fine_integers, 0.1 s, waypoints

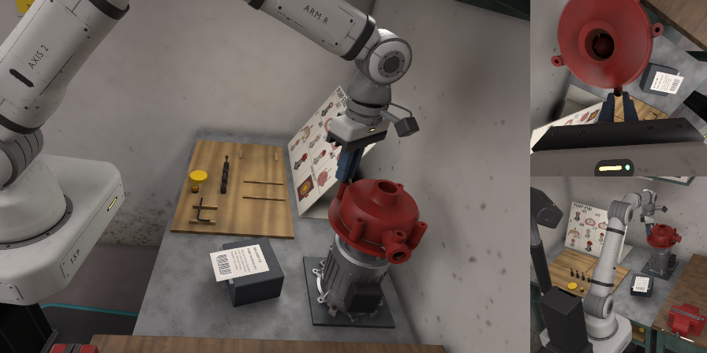R 667 101 293, 0 0 -100, -77 -64 0, 13. Base. Camera 507 -429 637, 1 82 -58, 99 7 11
66728,10140,29345,-28390,13393,44,1348,0,0,0

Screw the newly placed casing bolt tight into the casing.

66499,9778,29381,-31181,3621,46,1348,-82,1,0
